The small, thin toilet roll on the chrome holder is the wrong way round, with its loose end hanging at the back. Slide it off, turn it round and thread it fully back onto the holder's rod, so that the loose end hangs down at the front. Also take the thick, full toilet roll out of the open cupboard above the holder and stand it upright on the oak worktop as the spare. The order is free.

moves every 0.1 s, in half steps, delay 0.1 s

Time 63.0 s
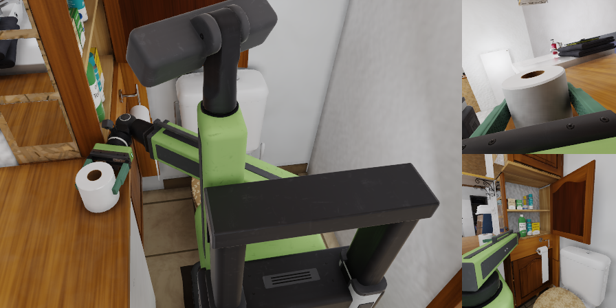C545 R412701418487503401401500513092e442699472

hold
R500502502
R500504502502500500500
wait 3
R500500500500500500500
R500498500500500500497
hold
hold
R500500500500500500518
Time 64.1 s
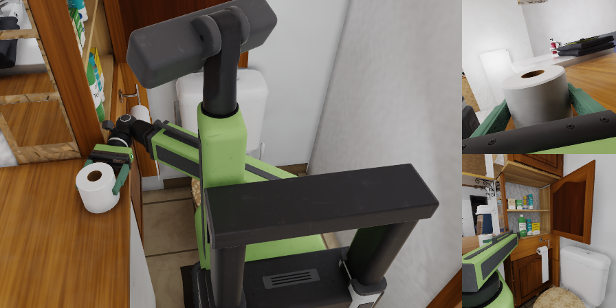C545 R412702418486504401401500514092e442699472

hold
hold
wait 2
R500492500498500500500
R500482500492500500500
R500460502483500503500
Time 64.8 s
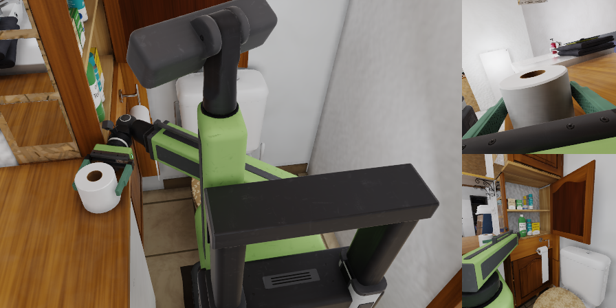C545 R412702418486504401401500514110e442699472

R501438504473500503500
R503414507464500507500
R506394509455498510500
R515380509449494521500
R525372509447492532500
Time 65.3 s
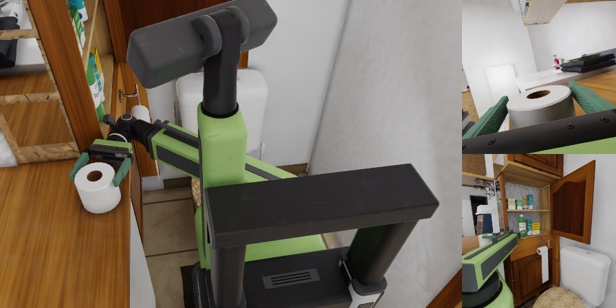C545 R412690419487487402401499514110e442699472

R533370517443492542500
R540370526442496548500
R536388534447498543500
R530412536457500532500
R521442529471500521500
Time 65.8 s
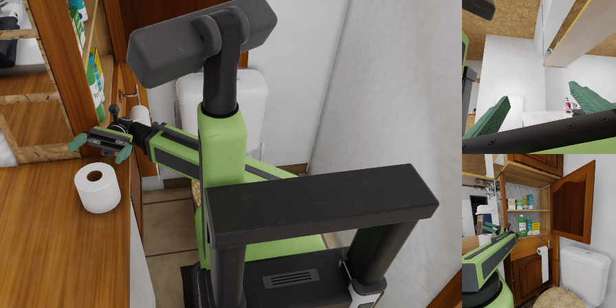C545 R418665422500449414404476514110e440699468

hold
hold
hold
hold
hold
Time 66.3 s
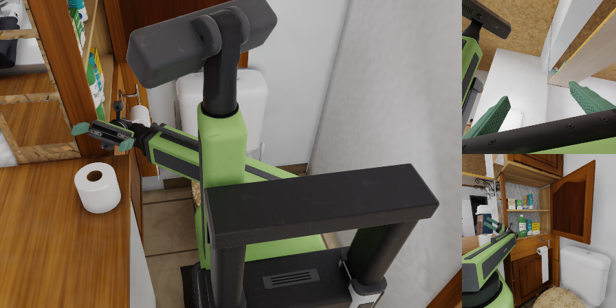C545 R420660425504441419406471517110e440699468

R500498500500500500500
R500492500e500492500
R500478500e500480500
R500460500e500462500
R500442502e500448498
R500426502e501440494
